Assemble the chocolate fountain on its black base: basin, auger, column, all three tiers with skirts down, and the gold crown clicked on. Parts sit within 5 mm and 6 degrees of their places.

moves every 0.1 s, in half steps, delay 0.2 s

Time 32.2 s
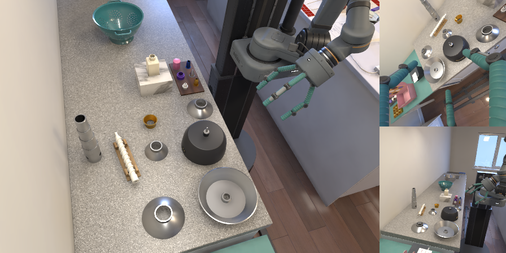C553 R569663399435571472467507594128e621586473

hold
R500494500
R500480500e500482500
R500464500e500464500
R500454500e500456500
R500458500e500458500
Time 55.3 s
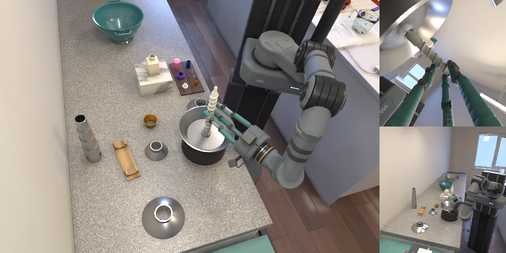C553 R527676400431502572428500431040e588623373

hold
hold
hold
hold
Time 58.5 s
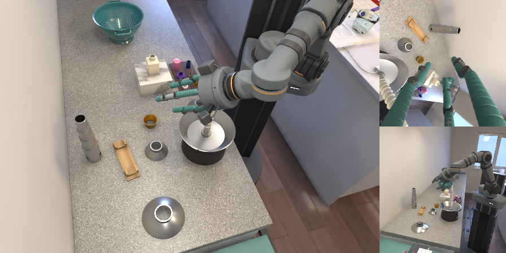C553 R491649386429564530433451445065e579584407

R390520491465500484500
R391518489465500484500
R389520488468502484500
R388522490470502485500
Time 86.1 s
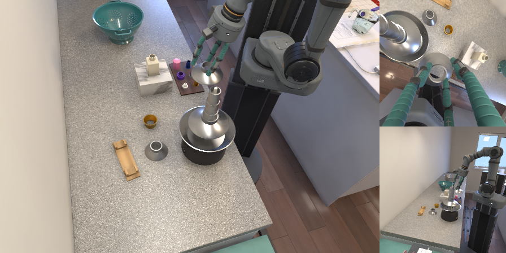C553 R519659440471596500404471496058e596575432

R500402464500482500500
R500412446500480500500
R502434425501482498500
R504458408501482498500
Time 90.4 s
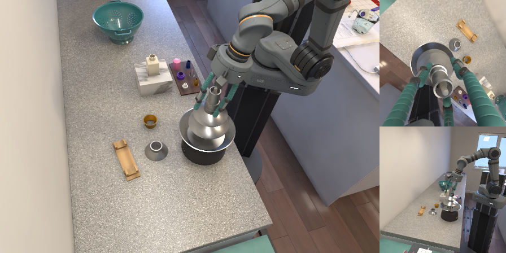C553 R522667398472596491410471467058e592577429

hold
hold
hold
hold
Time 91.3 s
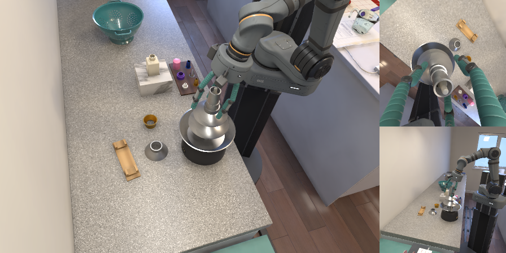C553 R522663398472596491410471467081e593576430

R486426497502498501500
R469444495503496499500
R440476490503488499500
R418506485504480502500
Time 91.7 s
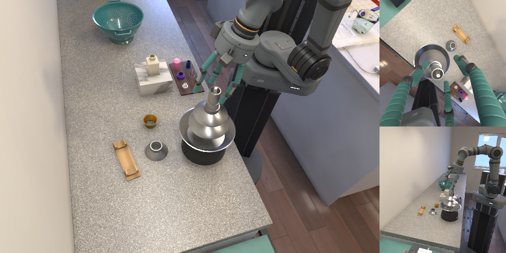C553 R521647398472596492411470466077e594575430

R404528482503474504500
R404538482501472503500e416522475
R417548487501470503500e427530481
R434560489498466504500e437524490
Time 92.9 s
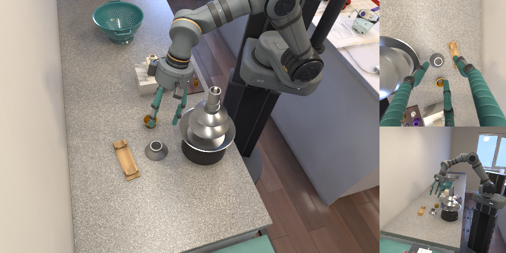C553 R485680391479595477447469421074e554590421

R487584498495482502500
R492560498497488501500
R496534498
R498512499499498502500
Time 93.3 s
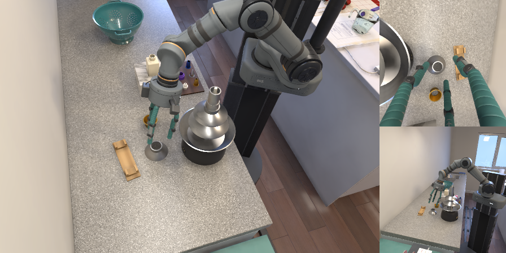C553 R482701390484594470462466414074e542600422

hold
hold
R499520502
R497540501
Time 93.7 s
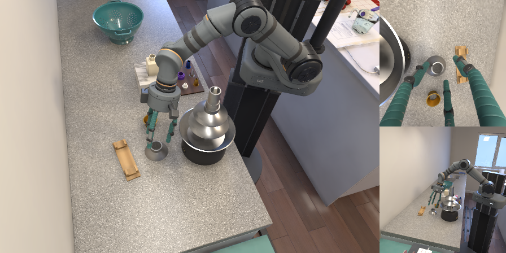C553 R481705390485594469464465413074e540603422

R495550497
R495548493
R497538492500500500500e489532495
R497526492
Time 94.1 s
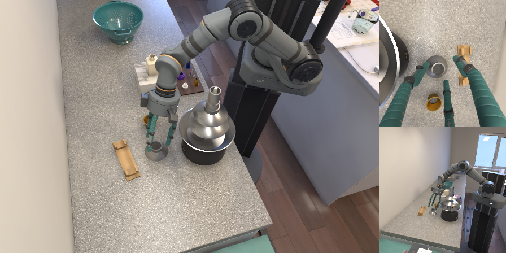C553 R480713390485594469464465413074e536609421

R497514496
R498504499
hold
R502500501500500500475
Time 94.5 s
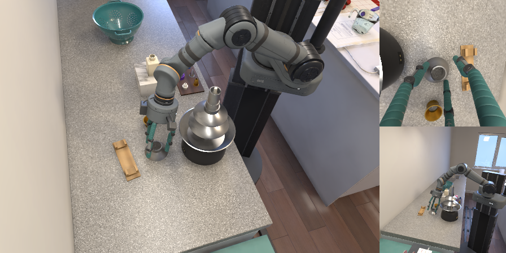C553 R480718389485594469464465413074e535612420

hold
R500500500
hold
hold
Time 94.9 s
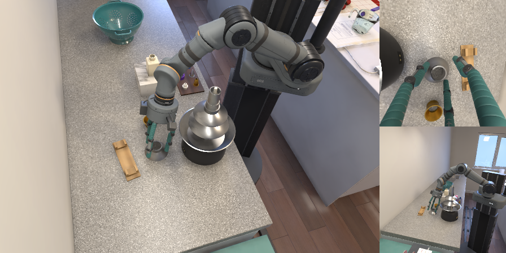C553 R480718389485594469464465413070e536612420

hold
hold
hold
R502468501500502500500
R504432500500504500507
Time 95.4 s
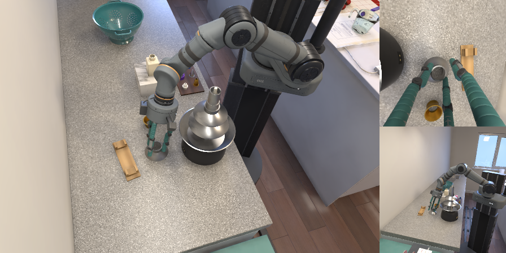C553 R480718389485594469464465413052e536612420

R508406502500506500500
R513396502501508498500
R513390502501512498500
R513388502501514498500
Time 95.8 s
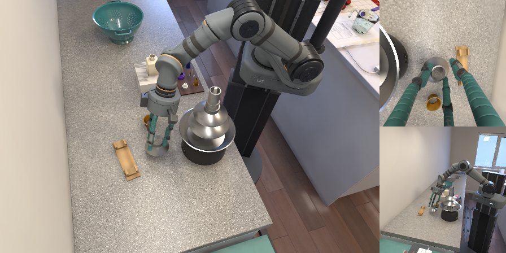C553 R481706389484594469462465414052e540604421

R514388503501514498500
R514390503501516498500
R513390502500516500500
R513388500500518500500
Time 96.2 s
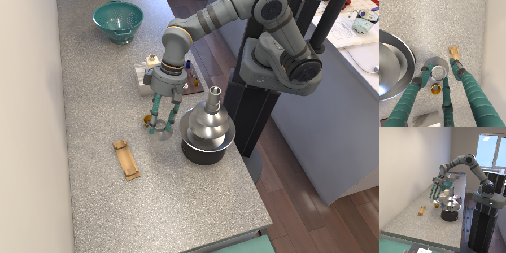C553 R484682389481594471454465418052e551591422

R513388502501518498500
R513390502499518497500
R514390503498518499500
R521392504500518500500
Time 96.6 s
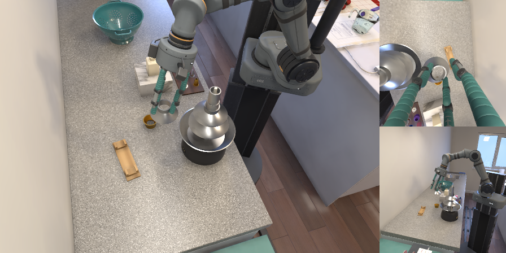C553 R487655390477594474442465426052e562582423

R540404505501520498500
R563422508501522498500
R588454512500520500500
R605484513500516500500
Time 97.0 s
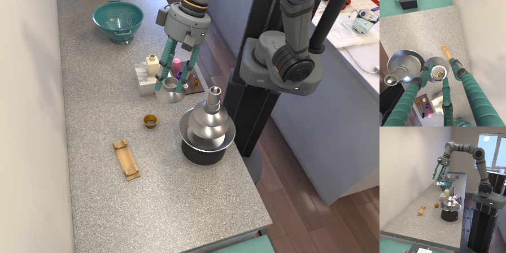C553 R492636391474594476434465434052e567579424

R609506515501514498500
R600516515503512499500
R573522511504508497500
R546522506502504496500
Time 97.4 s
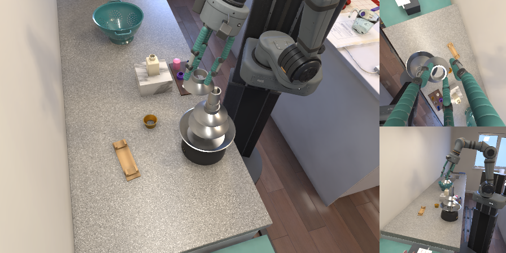C553 R513630393470593479426464443052e588575429

R519516503
R504506500
R500500500500500500500
R500500500
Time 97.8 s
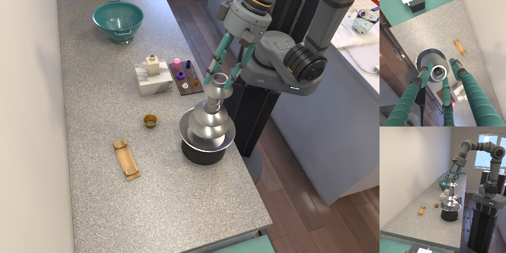C553 R524634395470594481423465446052e599575433

hold
hold
R499502502
R495518509
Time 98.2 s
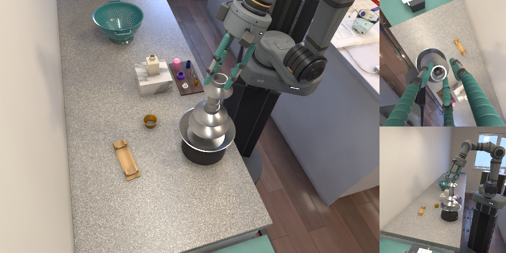C553 R524635395470594481423465446052e599575433

R492534516
R495538513
R498534508
R501526503
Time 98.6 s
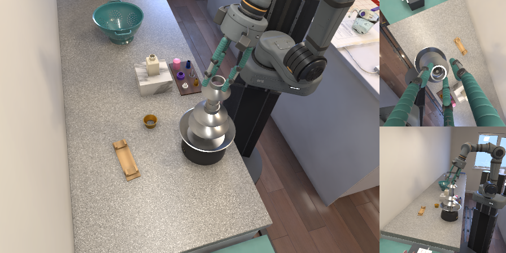C553 R523640397470594481423465446052e599575433

R500524500
R500526500
R500530500
R501534498
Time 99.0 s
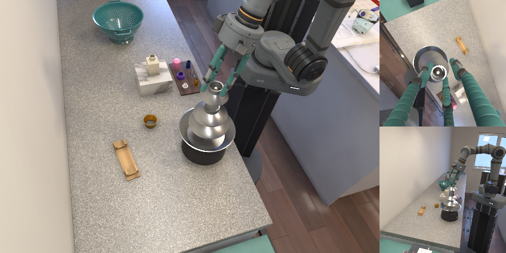C553 R523645397470594481423465446052e599575433

R503536499
R502530501
R499522502
R499512502
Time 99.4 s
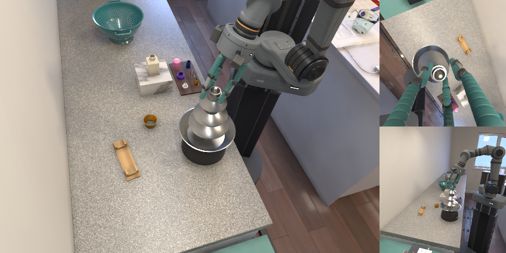C553 R523653397470594481423465446052e599575433

hold
hold
R501500498500500500522
hold
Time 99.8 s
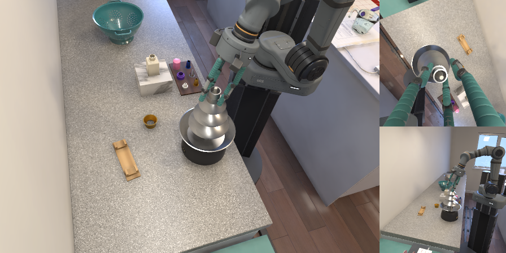C553 R523655397470594481423465446052e599575433

hold
hold
hold
hold
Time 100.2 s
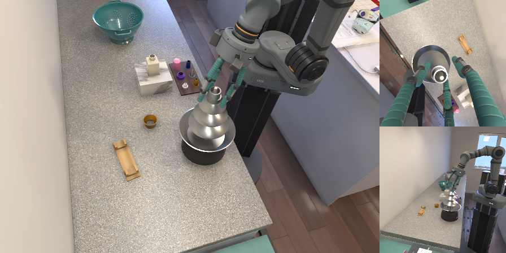C553 R523655397470594481423465446072e599575433

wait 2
R499468502
R496440500
R479434501502502501500
R457448501
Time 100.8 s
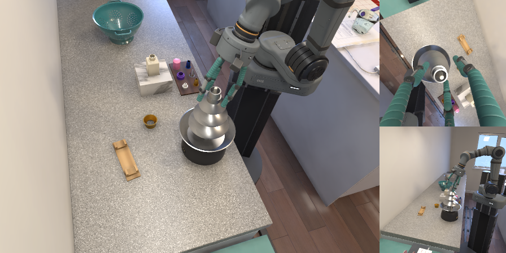C553 R523653397470594481423465446075e599575433

R426476500503504499500
R402502502502508501500
R393524508502510501500
R401540514501510503500
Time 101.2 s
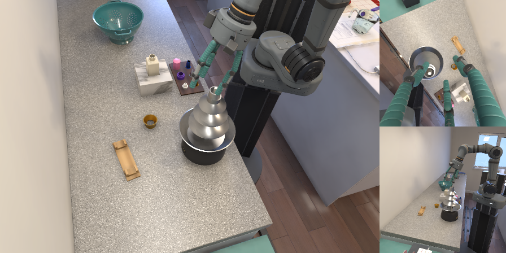C553 R514642398470594483422465447075e592575430

R418562523501512503500e436520485
R439580532503512504500e454522494
R457592536503512504500e464522500
R465598538503512504500
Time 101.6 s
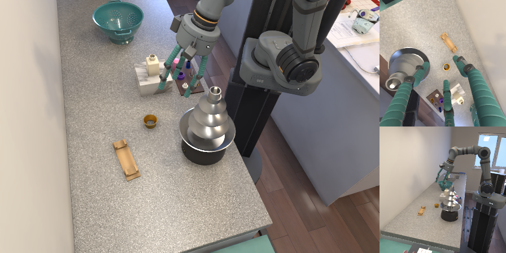C553 R492653401469594487418466454075e571579426

R469602538501512503500
R471600539501512503500
R473598540503510504500
R473600540504510502500
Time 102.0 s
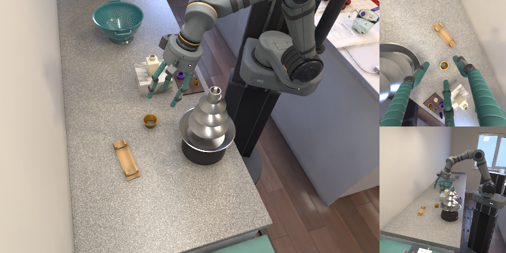C553 R484674409467594491415466460075e562584426

R474600538502510501500
R472596537502508501500
R477580531503506504500
R485558524501504503500
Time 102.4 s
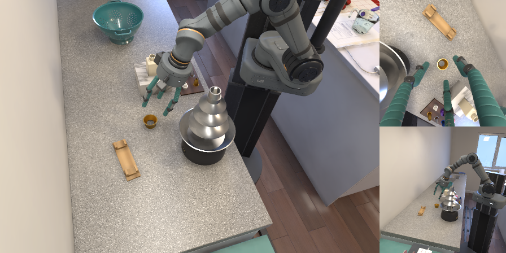C553 R478695417466594495412466466075e550593427

R494530512
R497508505502502501500
R500500500
hold
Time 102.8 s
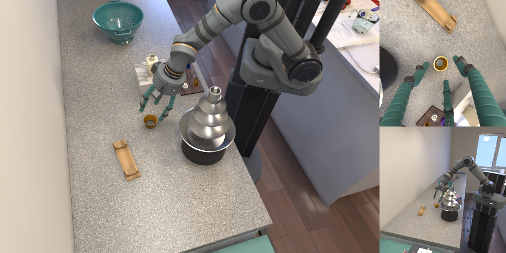C553 R475705422465594497412466468075e545597427

hold
R495518502501500489500
R490536502501500476500
R486542502502500470500
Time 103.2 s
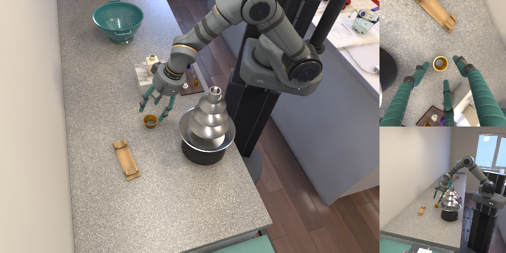C553 R476705421465594498411467468075e543598427

R487540503503500468500
R492538503503500468500
R492540503501500471500
R495538502499500484500
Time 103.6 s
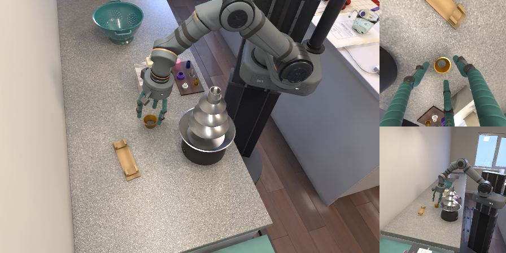C553 R473714422488599500406488468075e526606425

R497532501
R503518499
hold
R500500500500500500500
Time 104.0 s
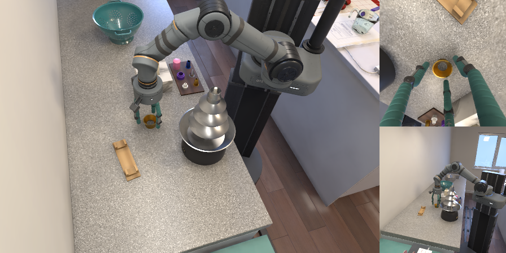C553 R472722422499600500405499468075e519611425

R497500501500500500467
hold
hold
hold
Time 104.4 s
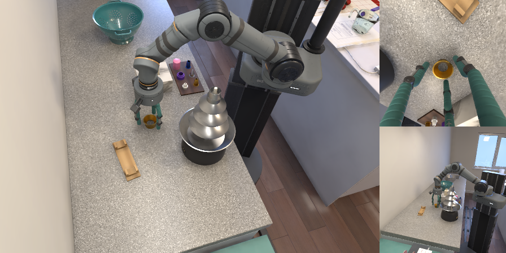C553 R472722422498600500405498468075e519611425

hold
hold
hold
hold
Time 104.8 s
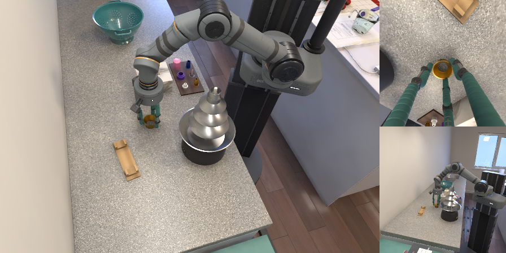C553 R472722422498600500405498468054e519611426

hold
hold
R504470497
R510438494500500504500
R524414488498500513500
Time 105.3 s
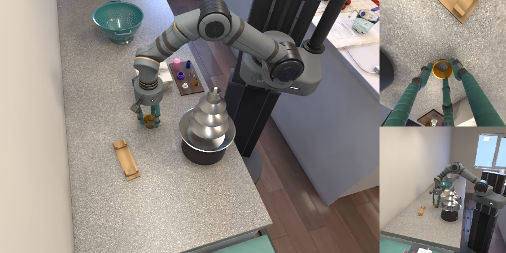C553 R472721422498600500405498468053e520610426

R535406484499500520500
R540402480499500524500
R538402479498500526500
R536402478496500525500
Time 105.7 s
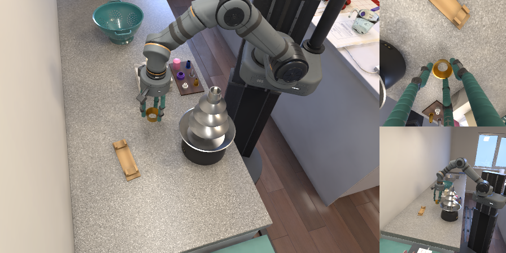C553 R477703419486599499406487468054e539595425

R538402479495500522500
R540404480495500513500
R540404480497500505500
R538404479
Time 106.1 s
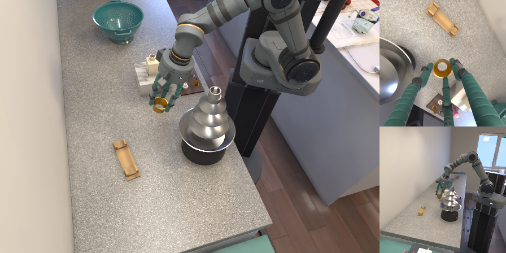C553 R485684415469595496410470468053e558585426

R538404479499500497500
R540404478498500495500
R542402479498500490500
R545404478502498483500
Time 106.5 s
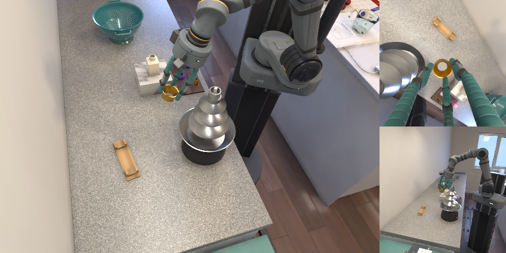C553 R495660410467594494411467469053e576577427

R549410475504500475500
R564430467505500469500
R579454460506500467500
R586478459507500472500
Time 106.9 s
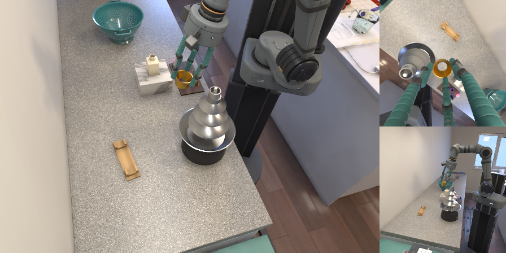C553 R505640405479598495408479468053e576576426

R580494462507500477500
R554508474506500485500
R525516486502500492500
hold
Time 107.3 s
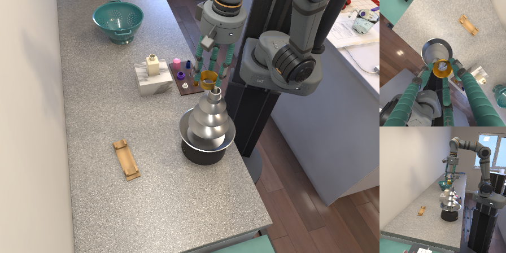C553 R521636398495600500405495468053e576577424

R502504501
R500500500
hold
hold
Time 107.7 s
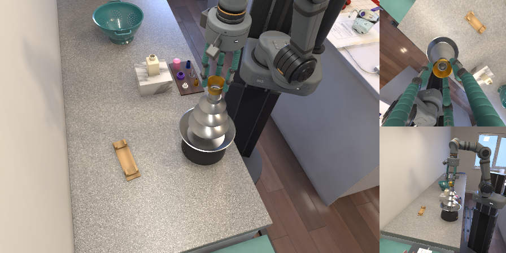C553 R524638396499600500405499468053e576577423

hold
R503510508500500504500
R508518515498500508500
R511518514497500510500
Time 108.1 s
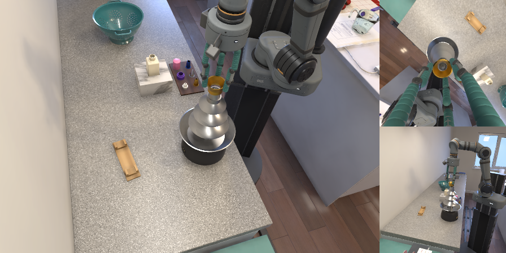C553 R524639396498600500405499468053e577577423

R506512510498500508500
R502514505499500506500
R497516501
R500514500
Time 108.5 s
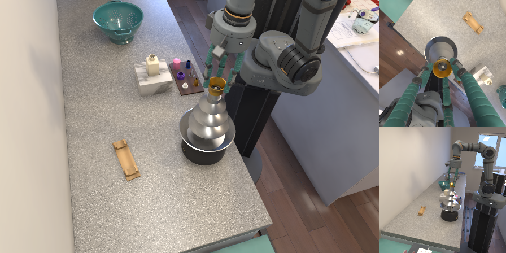C553 R526642399492600499406492468053e584576426

R500510500
R500510500
R500512500
R500514500
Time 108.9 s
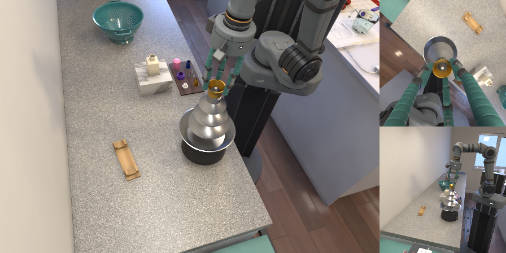C553 R526645399491600498406491468053e585576426

hold
hold
hold
R500510500501500498512
